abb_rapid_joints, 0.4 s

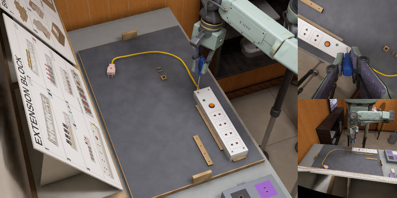R joints -69 111 63 132 68 96 -101, 569 0 173, 16 10 -98, 55 -84 1, 14. Torso joints 606. Base. Camera 972 861 1124, -17 -63 -76, -96 28 -2
MoveAbsJ [-69.2,110.6,63.2,131.7,67.6,96.5,-101.0], vmax, fine, tool0;
g_MoveTo 13.7;
Set_torso [606.1];
Set_base [0.0,0.0,0.0];

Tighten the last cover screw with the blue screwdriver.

MoveAbsJ [-69.9,110.3,62.0,131.2,66.1,96.9,-100.3], vmax, fine, tool0;
g_MoveTo 5.2;
Set_base [0.1,0.0,0.0];
